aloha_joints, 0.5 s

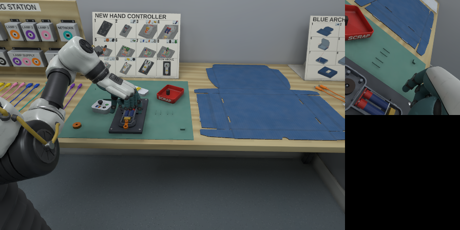R joints 2 10 98 -27 -104 93, 346 -396 61, 0 0 -100, -16 -99 0, 54, tips 15 -1 126, 15 91 126, 6 44 75, -10 41 66, -21 39 60. Torso joints 413. Base. Camera -224 -463 458, 79 -12 -60, -14 -99 1
[0.031, 0.182, 1.715, -0.474, -1.818, 1.618, 0.56, 0.015, -0.001, 0.126, 0.015, 0.091, 0.126, 0.006, 0.044, 0.075, -0.010, 0.041, 0.066, -0.021, 0.039, 0.060, 0.413, 0.000, 0.000, 0.000]

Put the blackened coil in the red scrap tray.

[0.128, 0.179, 1.601, -0.478, -1.792, 1.611, 0.31, 0.015, 0.015, 0.124, 0.015, 0.072, 0.125, 0.007, 0.043, 0.075, -0.010, 0.041, 0.066, -0.022, 0.039, 0.060, 0.413, 0.000, 0.000, 0.000]
